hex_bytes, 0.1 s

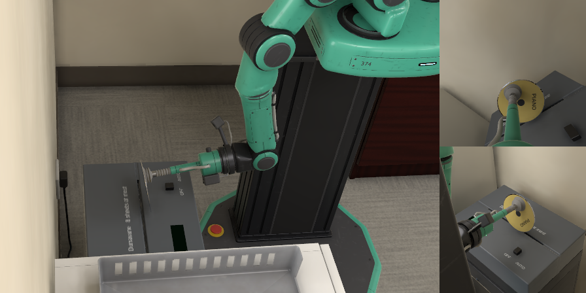R -29 1181 1148, -96 17 -23, -10 56 82, 0. Camera 1885, 8 68 73, 99 -12 0

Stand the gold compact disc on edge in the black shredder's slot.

7F17FA7FA83986A7F5FFF
